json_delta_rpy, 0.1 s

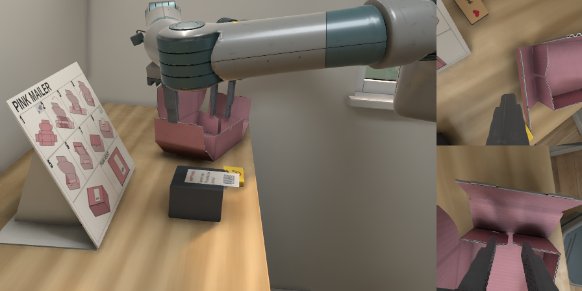R 659 -199 80, 2 0 -100, -100 -7 -2, 39. L 633 149 143, 2 -30 -95, 6 -95 30, 0. Base. Camera 37 1199 475, 39 -87 -31, -90 -43 8

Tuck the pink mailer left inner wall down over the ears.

{"right": {"grip": 0.32}, "left": {"position": {"x": 1.4, "y": -6.2, "z": -20.7}, "rotation": {"roll": -3.1, "pitch": -0.1, "yaw": 0.0}}}
